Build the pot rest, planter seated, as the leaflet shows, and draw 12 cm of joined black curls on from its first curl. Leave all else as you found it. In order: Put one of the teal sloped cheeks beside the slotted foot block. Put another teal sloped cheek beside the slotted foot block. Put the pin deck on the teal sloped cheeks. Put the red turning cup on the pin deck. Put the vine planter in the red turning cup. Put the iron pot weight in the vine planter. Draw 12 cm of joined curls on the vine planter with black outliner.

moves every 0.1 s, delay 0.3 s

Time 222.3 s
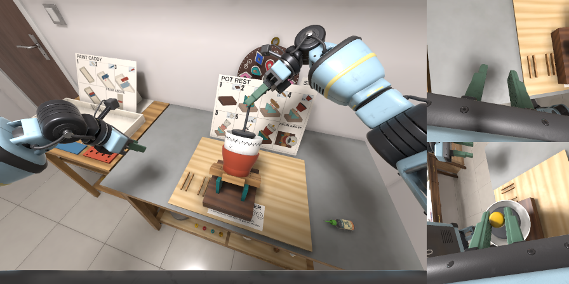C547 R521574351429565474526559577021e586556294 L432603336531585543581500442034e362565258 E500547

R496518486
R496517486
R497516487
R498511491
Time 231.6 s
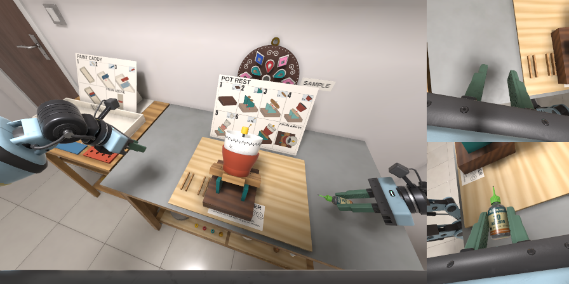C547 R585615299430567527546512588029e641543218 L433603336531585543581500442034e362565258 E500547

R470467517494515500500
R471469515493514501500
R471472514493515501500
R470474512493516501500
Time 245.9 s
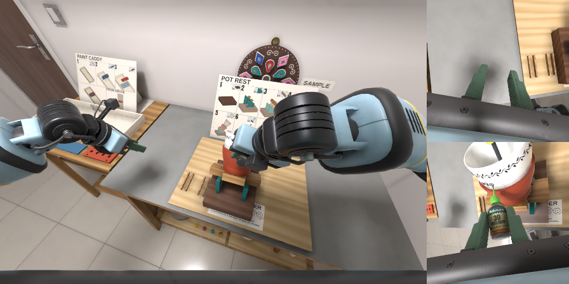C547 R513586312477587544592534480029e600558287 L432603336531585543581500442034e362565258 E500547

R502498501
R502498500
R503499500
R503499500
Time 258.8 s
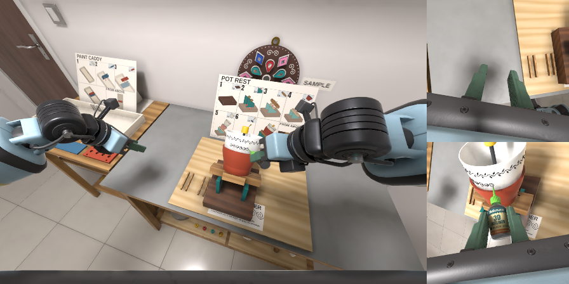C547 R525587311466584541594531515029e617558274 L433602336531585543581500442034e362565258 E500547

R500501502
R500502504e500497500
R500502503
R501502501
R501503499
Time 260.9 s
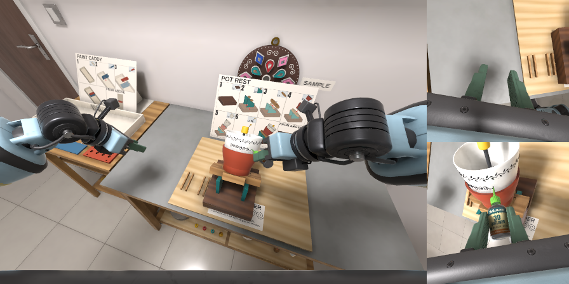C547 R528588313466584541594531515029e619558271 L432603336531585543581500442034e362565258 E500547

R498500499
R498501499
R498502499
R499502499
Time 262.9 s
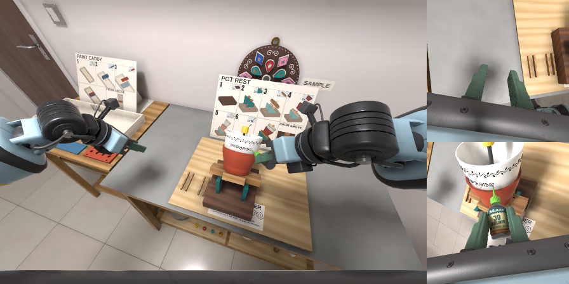C547 R529589312463583541592529526029e622558269 L432603336531585543581500442034e362565258 E500547

hold
R500500500500500500507
hold
hold
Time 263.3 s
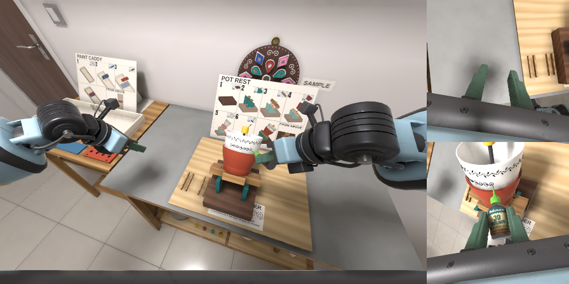C547 R529589312462583541592529526029e622558268 L433603336531585543581500442034e362565258 E500547

hold
R500500501
R500501503
R500501504
R501500503
R502499502
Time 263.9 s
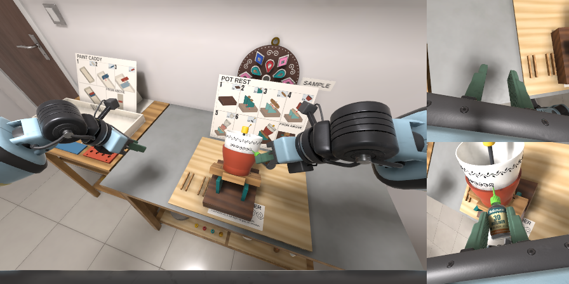C547 R529589312462583541592529527029e622558268 L432603336531585543581500442034e362565258 E500547

R502499502
R502499502
R502499502
R503500501
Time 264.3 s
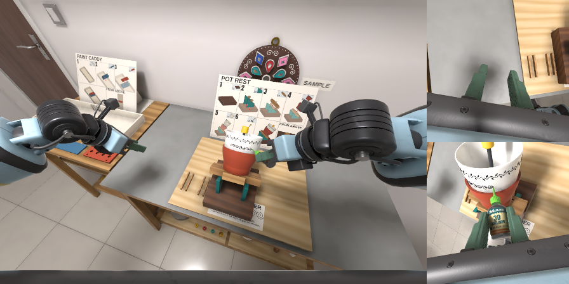C547 R529589313462583541592529527029e622558268 L432603336531585543581500442034e362565258 E500547

R503501501
R502501500
R501502500
R501503500
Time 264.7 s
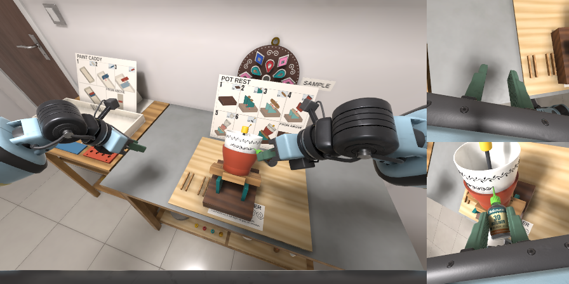C547 R531588314462583541592529526029e623558268 L433603336531585543581500442034e362565258 E500547

R501503500
R500502499
R499502499
R499502499
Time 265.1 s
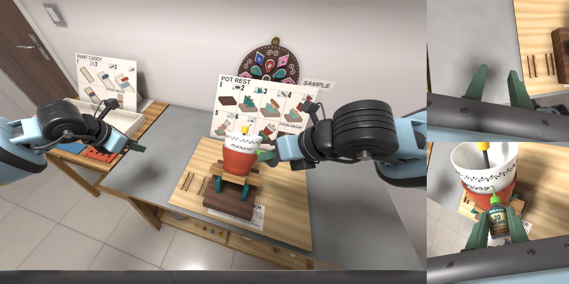C547 R531589314462583541592529527029e623559267 L432603336531585543581500442034e362565258 E500547

R498502498
R497501498
R497500499
R498499500
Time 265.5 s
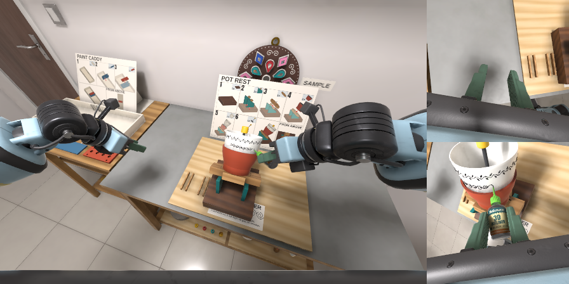C547 R531590313462583541592529526029e623559267 L432603336531585543581500442034e362565258 E500547

R498498500
R499498501
R500498501
R501497502
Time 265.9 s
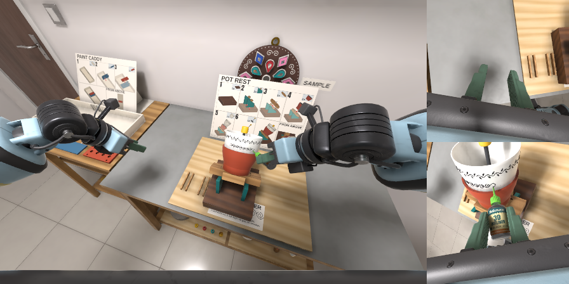C547 R530590313462583541592529526029e623559268 L432603336531585543581500442034e362565258 E500547

R502498502
R502500501
R502501501
hold
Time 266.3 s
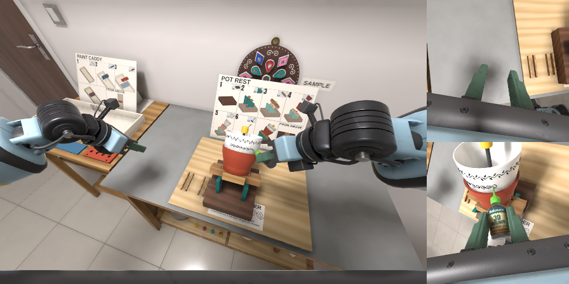C547 R530589313462583541592529526029e622559268 L432603336531585543581500442034e362565258 E500547

R500502500
R499502499
hold
R500500499500499500509
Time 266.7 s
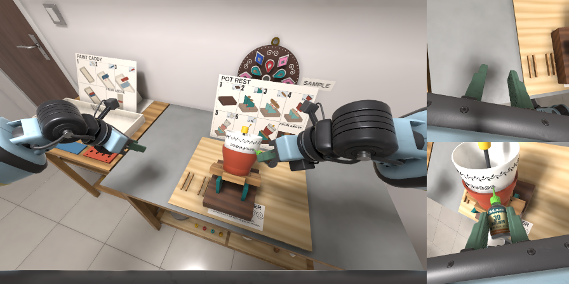C547 R531589313462583541592529527029e623559267 L432603336531585543581500442034e362565258 E500547

R501499497501497500500
R504499498503495500500
R507500502504492499500
R506501503503493499500
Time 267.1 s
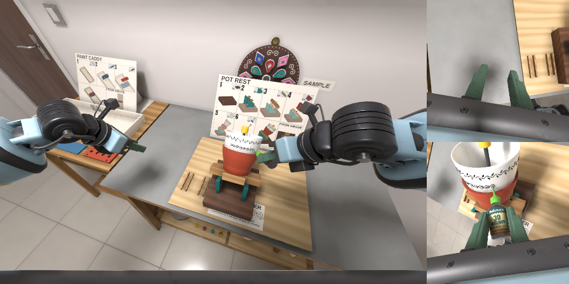C547 R531589313462583540592528528029e623559267 L433603336531585543581500442034e362565258 E500547

R503500502
hold
R500500500
hold
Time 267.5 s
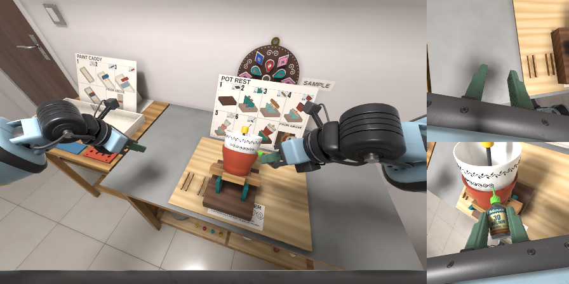C547 R533590313459582540589526537029e626559263 L432603336531585543581500442034e362565258 E500547

R500500500500500500507
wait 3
R499500501
R499501502
R499502503
R500502501
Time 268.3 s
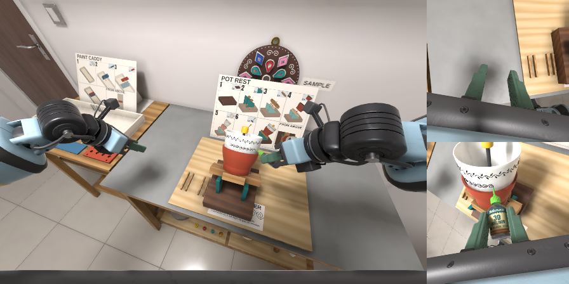C547 R533590314459582541589526537029e626559264 L432603336531585543581500442034e362565258 E500547

R501503500
R501503500
R500503500
R500503500
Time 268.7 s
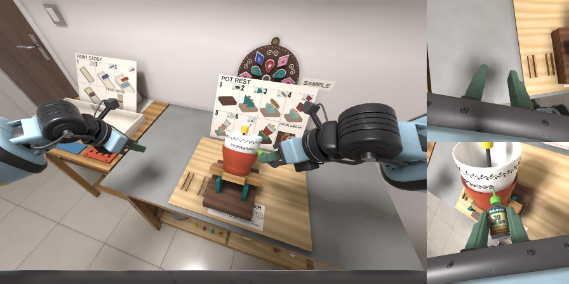C547 R533590314459582541589526537029e625559264 L432603336531585543581500442034e362565258 E500547

R501502500
R502502501e502496498
R502501502
R502500502
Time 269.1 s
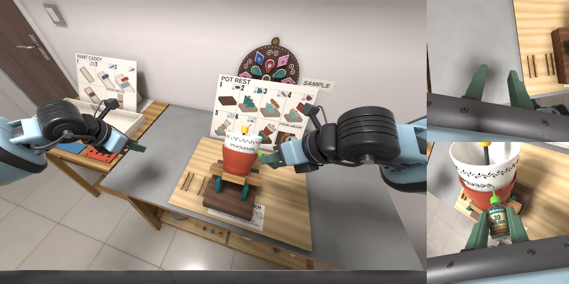C547 R533591314459582541589526537029e626560263 L432603336531585543581500442034e362565258 E500547

R502499502
R502499502
R501498502
R501498502
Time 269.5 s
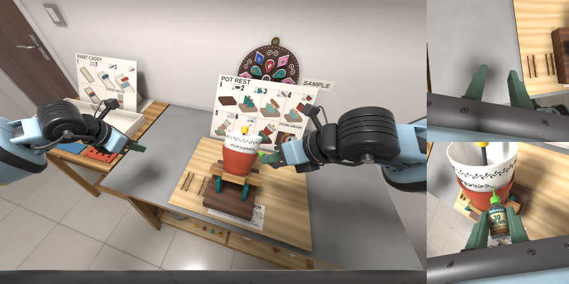C547 R534592315459582540589526537029e626559263 L432603336531585543581500442034e362565258 E500547

R500497501
R500497501
R499498500
R498499499
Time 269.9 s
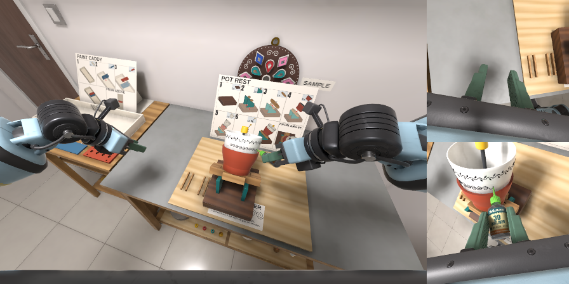C547 R534591315459582541589526537029e626558262 L432603336531585543581500442034e362565258 E500547

R497499499
R497500499
hold
R498502498
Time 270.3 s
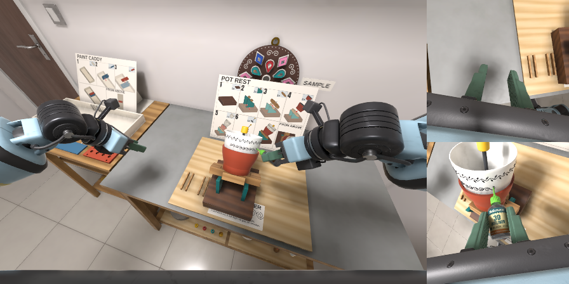C547 R534590315459582541589526537029e626558263 L432603336531585543581500442034e362565258 E500547

hold
R500503500
hold
R502502501
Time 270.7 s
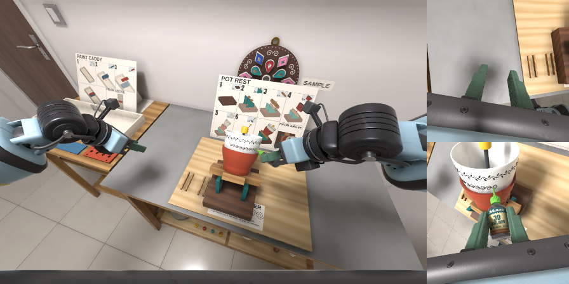C547 R533591314459582541589526537029e626558263 L432603336531585543581500442034e362565258 E500547

R502500502
hold
R500498501
hold
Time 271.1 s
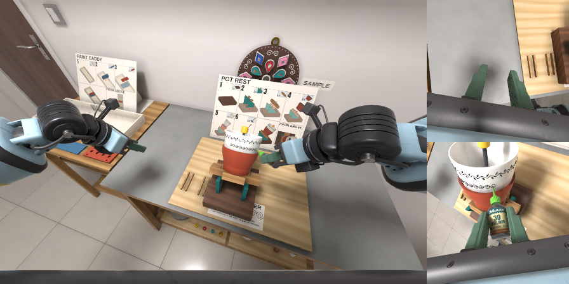C547 R534591315459582540589526537029e626559263 L433603336531585543581500442034e362565258 E500547

R500499499501499500509
R502499498502497500500
R505501499503495500500
R506504500504492500500
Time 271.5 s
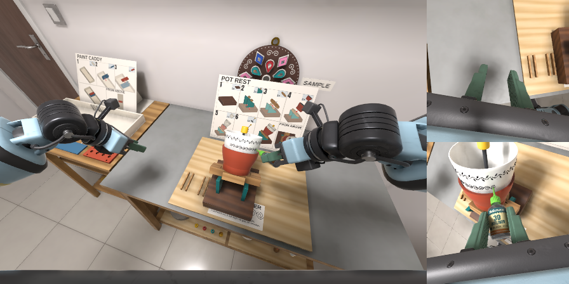C547 R534591315459582541589526537029e626558263 L432603336531585543581500442034e362565258 E500547

R504504501503493500500
R502503501
R500501500
hold
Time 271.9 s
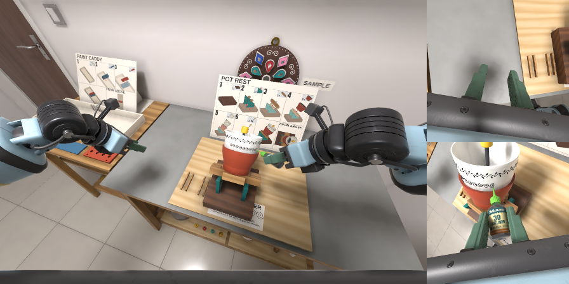C547 R536592315456580541585524547029e628558260 L432603336531585543581500442034e362565258 E500547

hold
R500500500500500500507
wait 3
R500500501
R498500502
R498500503
R500500503
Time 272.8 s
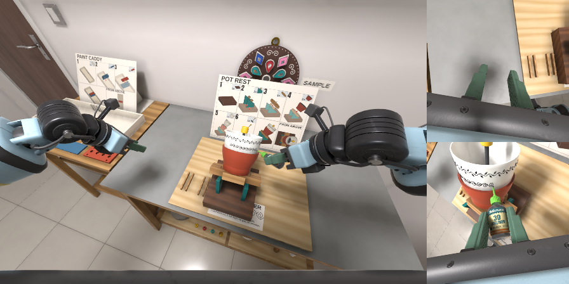C547 R536592315455580540585524548029e629559259 L432603336531585543581500442034e362565258 E500547

R502499502
R502499502
R502499502
R502499502
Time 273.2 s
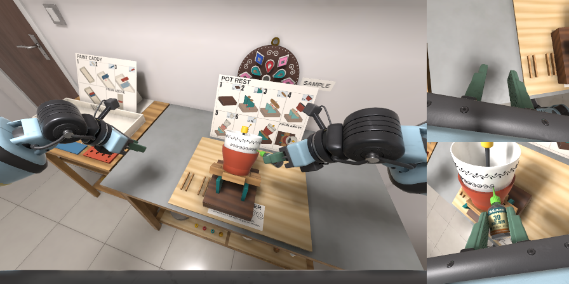C547 R535592316455580540585524548029e628559259 L433603336531585543581500442034e362565258 E500547

R502500502
R502501502
R502502502
R501503501
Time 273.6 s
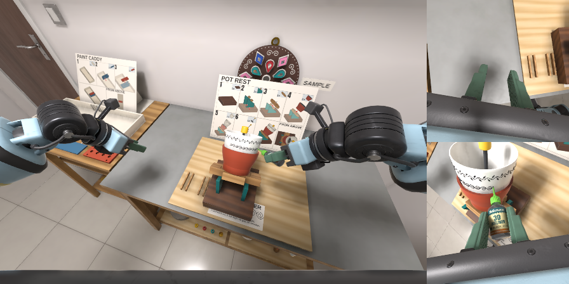C547 R536592316455580540585524548029e629559259 L433603336531585543581500442034e362565258 E500547

R500503500
R500503500
R500503499
R499502499
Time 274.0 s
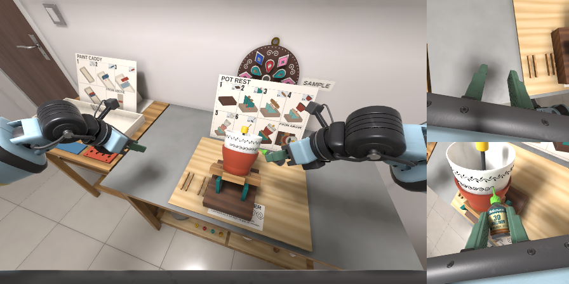C547 R537592317455580540585524548029e629559259 L432603336531585543581500442034e362565258 E500547

R498502498
R498501498500499500500
R498500498
R498499499
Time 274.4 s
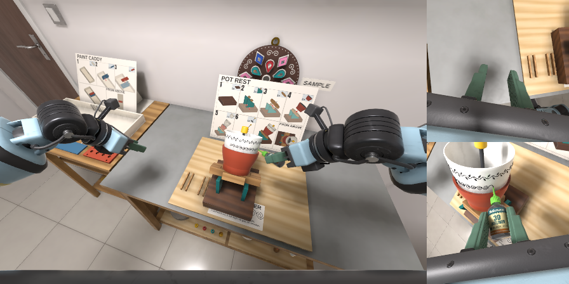C547 R537593317455580541585524548029e629559258 L432603336531585543581500442034e362565258 E500547

R498499499
R498498499
R498497500
R499497501
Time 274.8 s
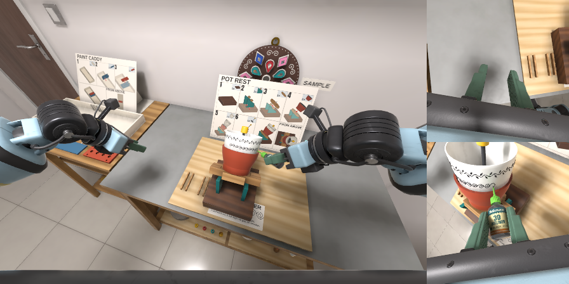C547 R536594316455580540584523548029e629559258 L432603336531585543581500442034e362565258 E500547

R501498502
R502499502
R502500502
R502501502
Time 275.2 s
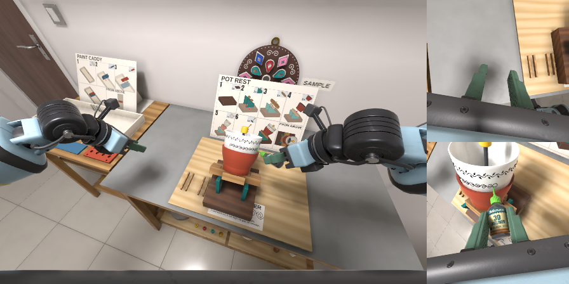C547 R536593316455580540584524548029e629559259 L432603336531585543581500442034e362565258 E500547

R501502501
R500502500
R499502499
R499501499
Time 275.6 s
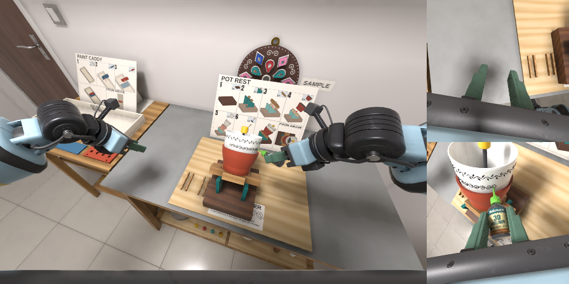C547 R537592316455580540584524548029e629559259 L432603336531585543581500442034e362565258 E500547

R500500499501499500509
R502500498502498500500
R504500499503495500500
R506501503504492500500
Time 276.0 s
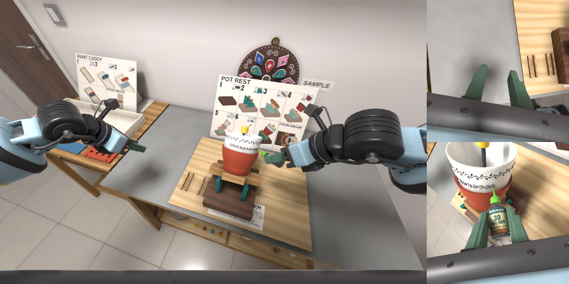C547 R537593316455580540584523548029e629559258 L432603336531585543581500442034e362565258 E500547

R505501504504494500500
R503500502502497500500
R501500501
hold
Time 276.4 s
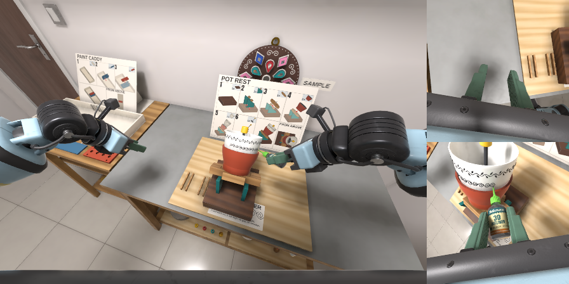C547 R538593316452578540581521555029e631559256 L433603336531585543581500442034e362565258 E500547

hold
R500500500500500500507
hold
hold
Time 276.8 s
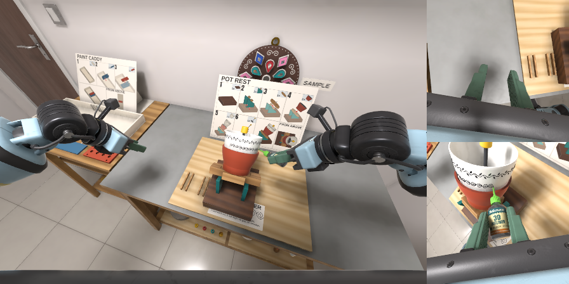C547 R539593317451577540579520558029e631559255 L432603336531585543581500442034e362565258 E500547

hold
R499500500
R498500502
R498501503
R499502501
R499503500
R499504500
R500503500
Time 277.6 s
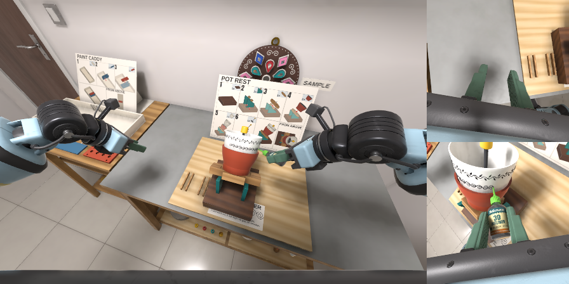C547 R538594318451577540579520558029e630559256 L432603336531585543581500442034e362565258 E500547

R500503500
R501503501
R501502502
R501501503
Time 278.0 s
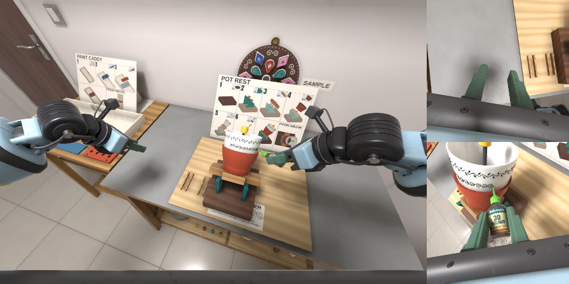C547 R538595318451577540579520558029e630560255 L432603336531585543581500442034e362565258 E500547

R501501503
R502500503
hold
R501499502
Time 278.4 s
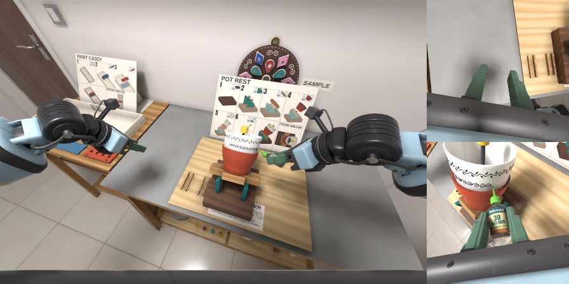C547 R539596318451577540579520558029e630560255 L432603336531585543581500442034e362565258 E500547

R501498502
R500497501
R499497501
R499497500
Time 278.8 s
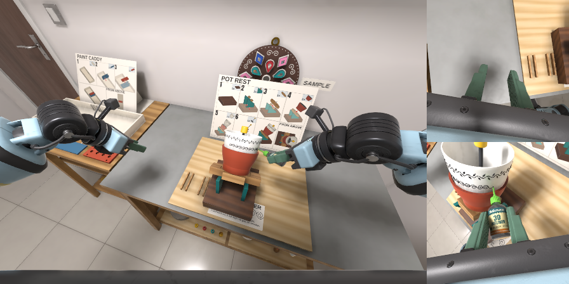C547 R540595319451577540579520558029e631560255 L432603336531585543581500442034e362565258 E500547

R498497499
R498498498
R498500498
R498501499
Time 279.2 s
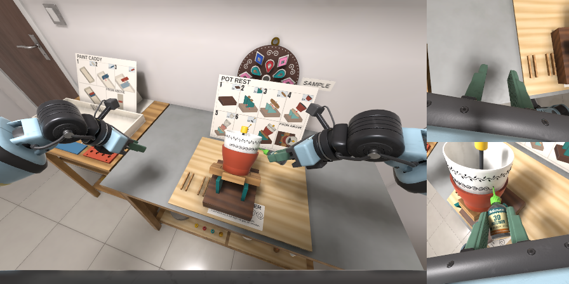C547 R539594319451577540579520558029e630560255 L432603336531585543581500442034e362565258 E500547

R498502499
R499502499
R499503499
R500503500
